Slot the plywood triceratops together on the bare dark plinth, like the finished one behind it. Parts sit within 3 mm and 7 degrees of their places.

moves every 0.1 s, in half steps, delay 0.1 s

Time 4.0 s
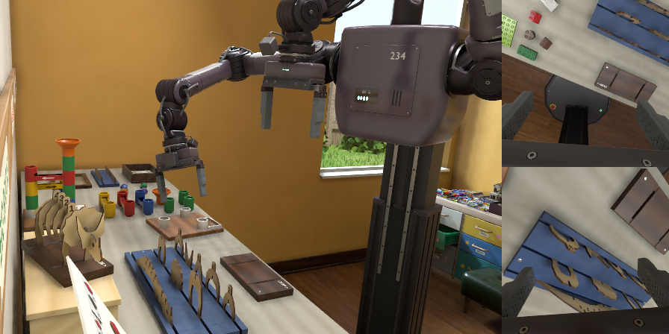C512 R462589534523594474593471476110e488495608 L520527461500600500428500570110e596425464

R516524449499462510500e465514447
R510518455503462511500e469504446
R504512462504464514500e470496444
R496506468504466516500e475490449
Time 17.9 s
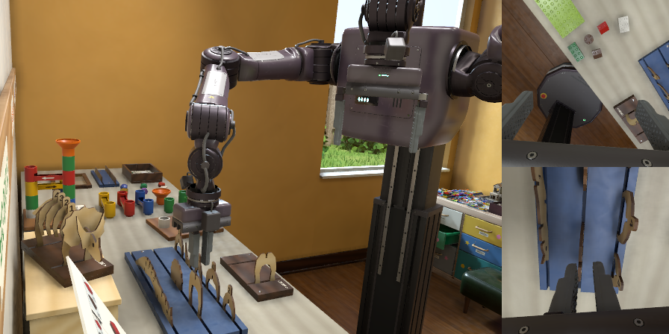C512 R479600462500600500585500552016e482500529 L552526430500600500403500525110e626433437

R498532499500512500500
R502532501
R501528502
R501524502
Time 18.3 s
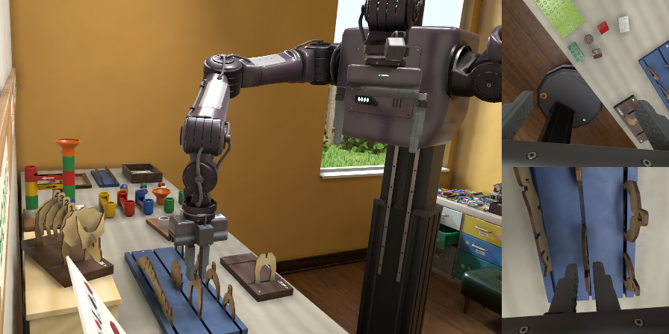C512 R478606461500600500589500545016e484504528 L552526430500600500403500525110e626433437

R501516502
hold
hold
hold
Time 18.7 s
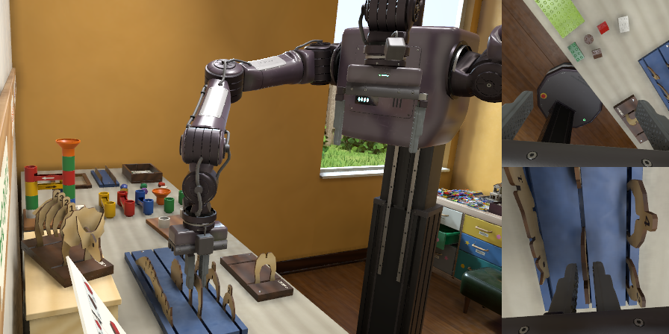C512 R478610461500600500589500545016e485506527 L552526430500600500403500525110e626433437

R499498502500502500484
hold
hold
hold
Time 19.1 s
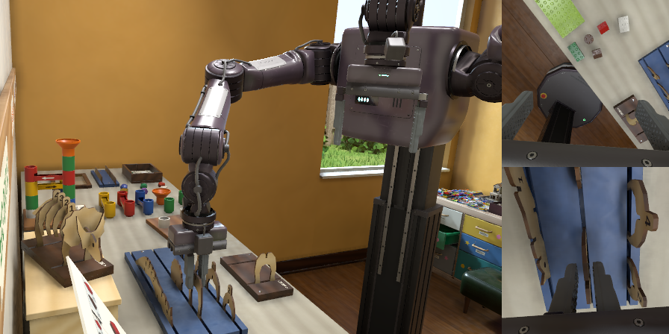C512 R478610461500600500590500545016e485506527 L552526430500600500403500525110e626433437

hold
hold
R501490502
R501476502
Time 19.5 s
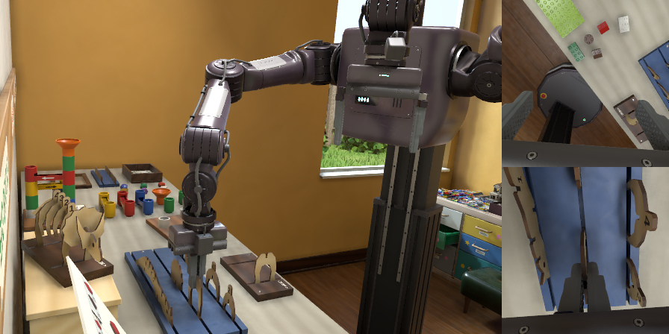C512 R478609461500600500589500545004e484506527 L552526430500600500403500525110e626433437

R501458502500496500500
R503444505500490500500
R506434510500482500500e488458513
R511428522500470500500e483452522
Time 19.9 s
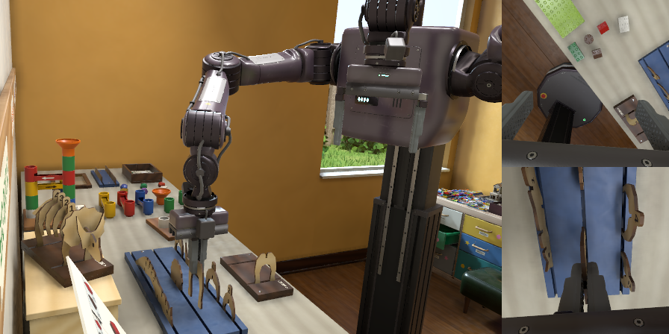C512 R479598462500600500586500551004e482499530 L552526430500600500403500525110e626433437

R515428535500464500500e479452530
R520434547500462500500e481446538 Le492502498
R524446556502462501500e484448541
R526458563502462501500e484462550
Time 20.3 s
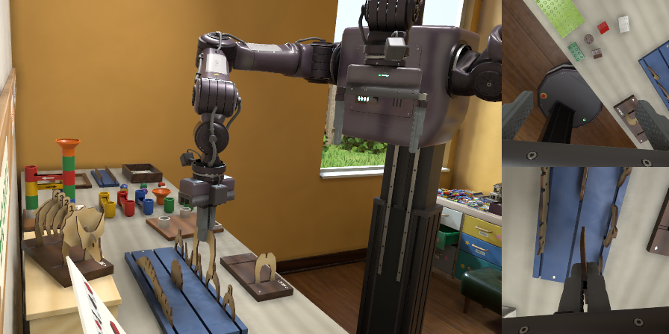C512 R483584472499600500568501574004e477487540 L552526430500600500403500525110e626433436

R529472568501462498500e487474553
R528486570501462498500e489486553
R528498570502462501500
R527504568500464500500
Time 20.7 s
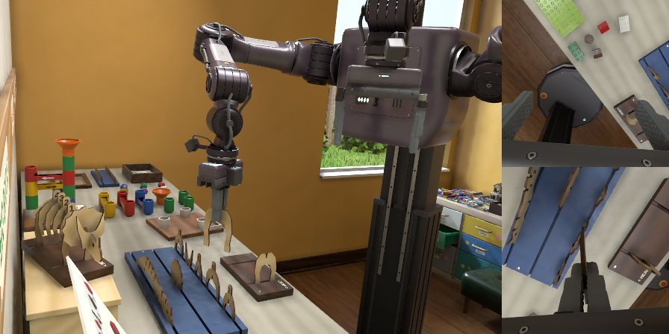C512 R488580485500600500547500588004e475483550 L552526430500600500403500525110e626433437

R529514568500464500500
R529522568500462500500
R529528566500462500500
R529530568502462499500
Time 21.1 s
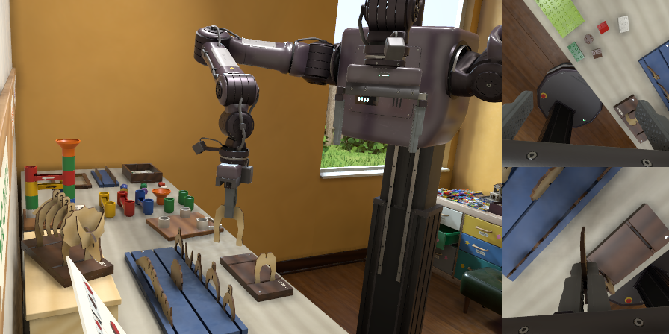C512 R495585501500600500516500599004e473485565 L552526430500600500403500525110e626433437

R529532568502462501500
R529536566500462500500
R528538564500462500500
R525538559500464500500
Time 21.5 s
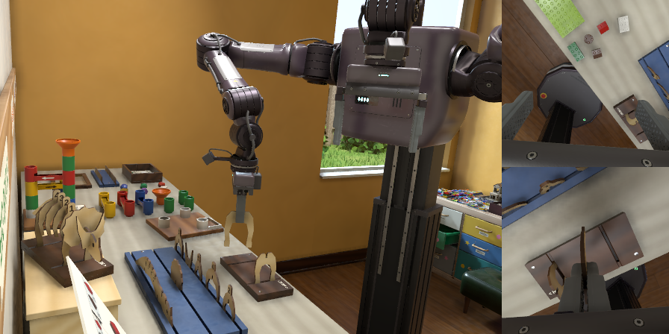C512 R500593516500600500487500599004e474489575 L552526430500600500403500525110e626433437

R522536550500464500500
R516534538500462500500e505524528
R512532524500466500500e506528516
R505528512500478500500e502522507
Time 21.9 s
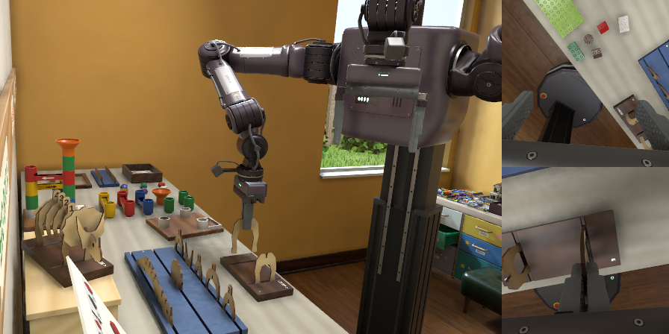C512 R504601524500600500460500592004e475494581 L552526430500600500403500525110e626433436

R503522505500488500500e499516502
R502516501
R502510501
hold
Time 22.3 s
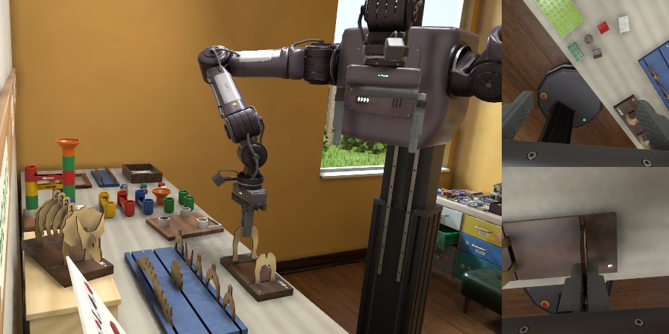C512 R504605525500600500456500590004e475496581 L552526430500600500403500525110e626433437

hold
hold
R502500499
R502502499
R502506499498498499500
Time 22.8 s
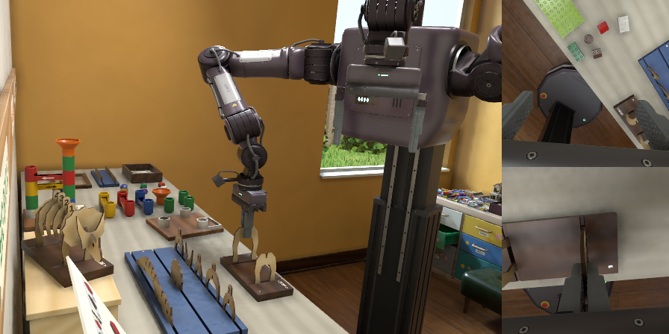C512 R504606525500600500456500590004e475496581 L552526430500600500403500525110e626433437

R502508501
R501508502498500499500
R501508502496500499500
R501510504493500496500
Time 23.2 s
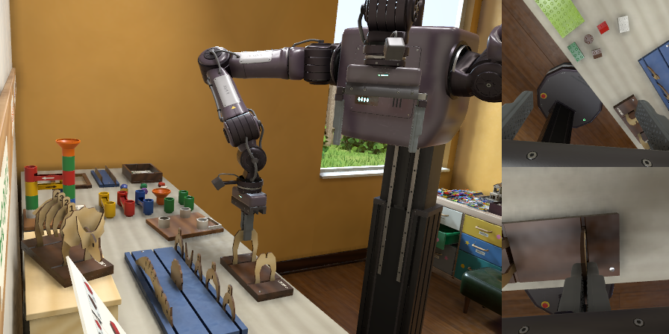C512 R504608525501600498455502589004e476497582 L552526430500600500403500525110e626433437

R499510504491500495500
R499506502
R502502501
hold
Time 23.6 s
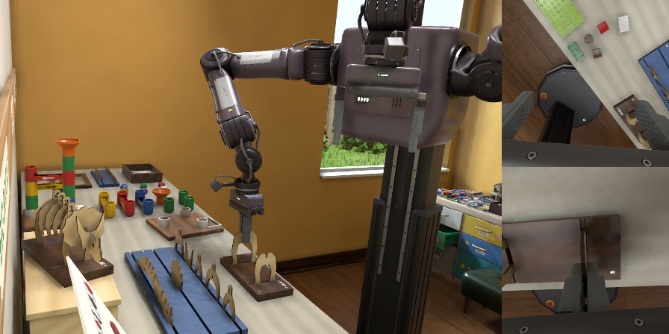C512 R504609526503600494455506589004e477497586 L552526431500600500403500525110e626433437

hold
R502500501500500500512
hold
hold
hold
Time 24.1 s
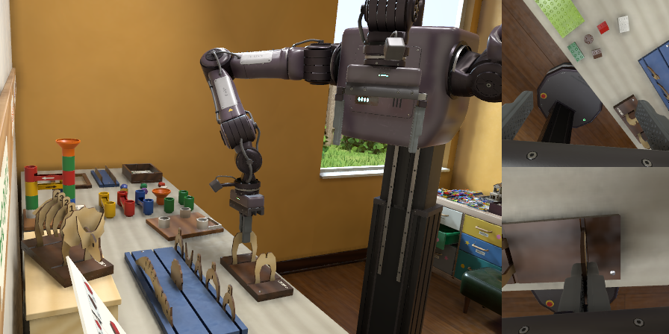C512 R504609525503600495455506589004e477497586 L552526430500600500403500525110e626433437

hold
hold
R504496501
R504488501
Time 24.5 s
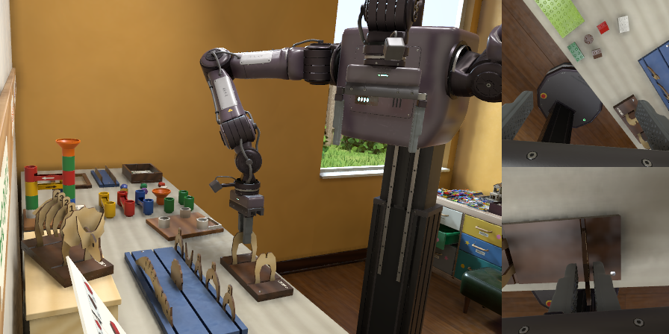C512 R504609525503600495455506589016e477497586 L552526430500600500403500525110e626433437

R502480501
R502472501
R502464501500502500500
R501462498500506500500
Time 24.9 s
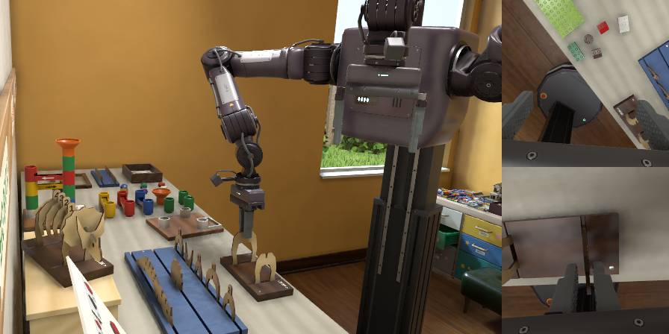C512 R504603526503600494456506589016e478495589 L552526430500600500403500525110e626433437

R499466498500514500500
R490470491502524501500
R482474483502532501500
R471480471502538501500
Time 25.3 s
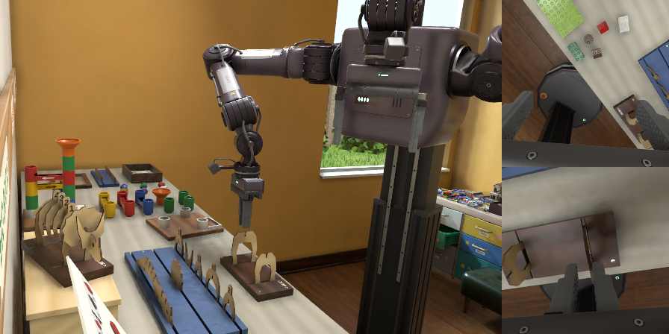C512 R501597523502600495471506596016e478494589 L552526430500600500403500525110e626433437

R463484463502538501500e487488465
R456488457502538501500
R451492453500538500500
R449496451501538498500
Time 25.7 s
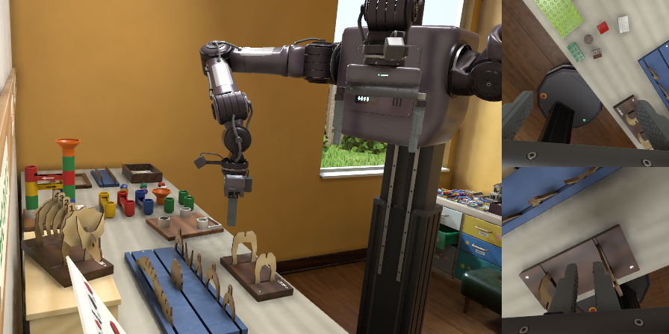C512 R491595514501600495501505600016e475492582 L552526430500600500403500525110e626433436

R449496451502538499500
R449500453502538501500
R449502451500536500500
R449504451500536500500e495502445
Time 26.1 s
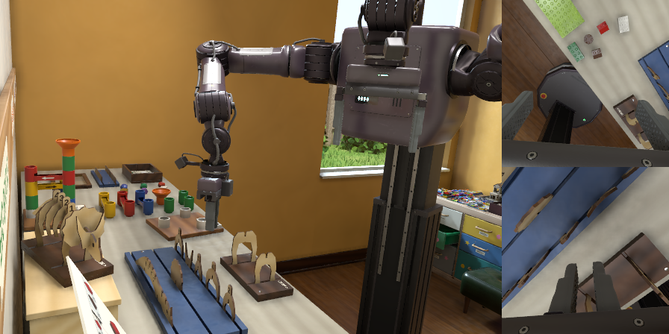C512 R479595503501600496529503596016e474493572 L552526430500600500403500525110e626433436

R449508453502538501500
R447510452502538501500
R449512451502538501500
R449514453502538501500
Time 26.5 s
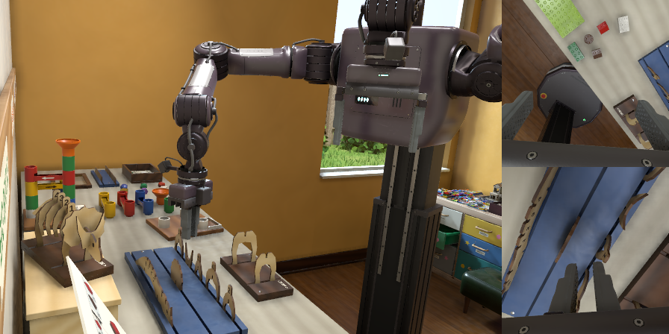C512 R467597492500600498555502583016e473495560 L552526430500600500403500525110e626433437

R451516453500538500500
R454520456500538500500
R459520462501538502500
R469524471501536502500
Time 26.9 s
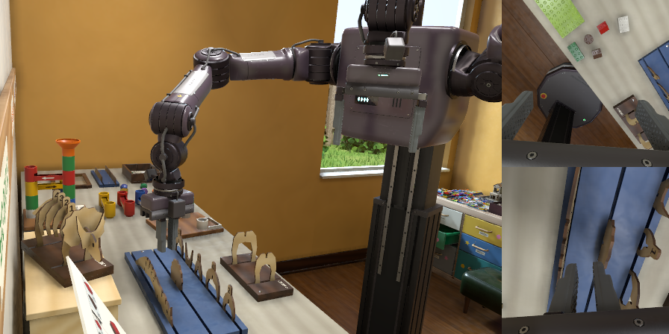C512 R457602482500600499577501563016e476500547 L552526430500600500403500525110e626433437

R479528480500534500500
R489530489500528500500
R495532496500518500500
R500534500500508500500
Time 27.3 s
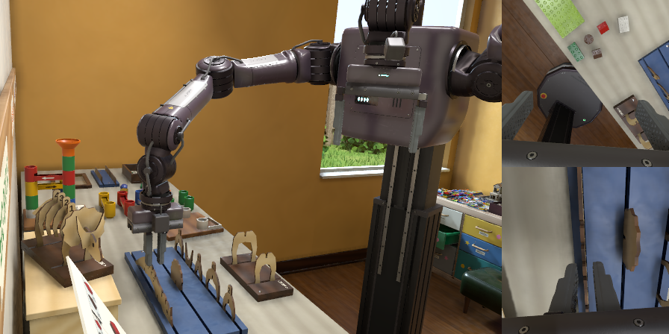C512 R453609479500600500589500546016e479505540 L552526430500600500403500525110e626433437

R502532501499502502500
R501528502
R501520502
R504510501
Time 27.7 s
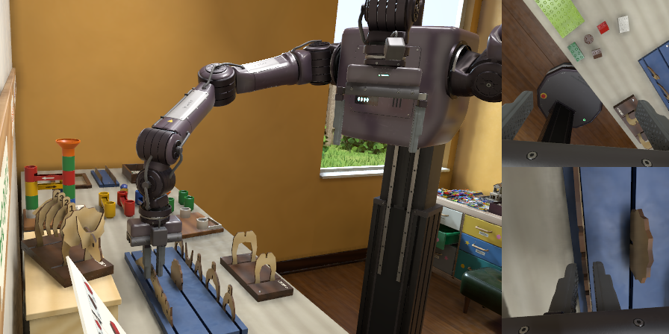C512 R453616479500600500589500545016e480509538 L552526430500600500403500525110e626433437

hold
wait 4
R501498502500500500484
hold
hold
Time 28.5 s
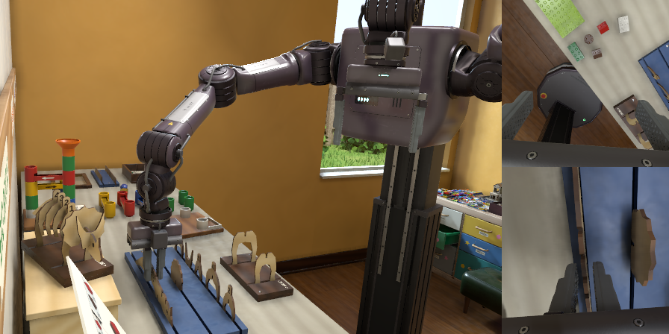C512 R453616479500600500589501545016e480509538 L552526430500600500403500525110e626433437

hold
hold
hold
R502490501
R502476501
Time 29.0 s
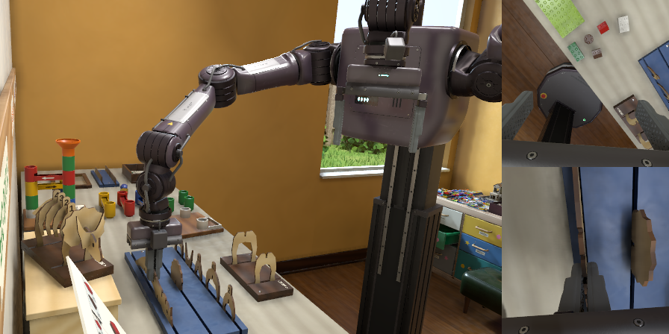C512 R453616479500600500589500545004e480509538 L552526430500600500403500525110e626433437

R503460503e493474504
R507448504
R516438509
R531432517
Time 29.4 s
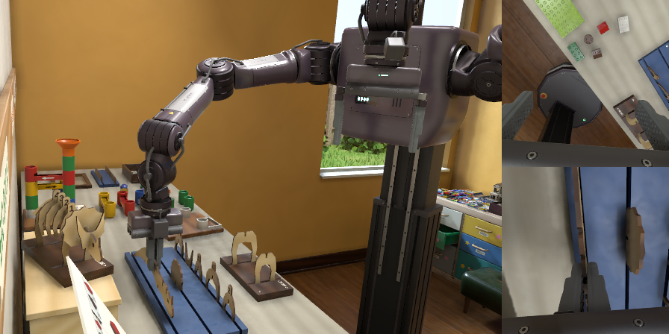C512 R454607479499600500589501545004e477502543 L552526430500600500403500525110e626433436

R549434526
R566440537
R581448543
R590460548
